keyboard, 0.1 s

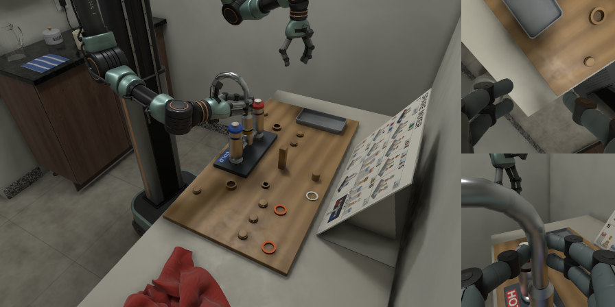R 29 498 854, 75 17 64, 65 0 -76, 13, tips 0 -15 144, 12 15 146, -12 15 145. L 225 508 1145, 3 100 -4, -94 2 -35, 52, tips 0 35 146, 12 -34 146, -12 -34 146. Base. Camera 717, -2 64 77, 100 3 0

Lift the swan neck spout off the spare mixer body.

R> r7 x13 thumb 0 1 0 index 0 -1 -1 middle 0 -1 0
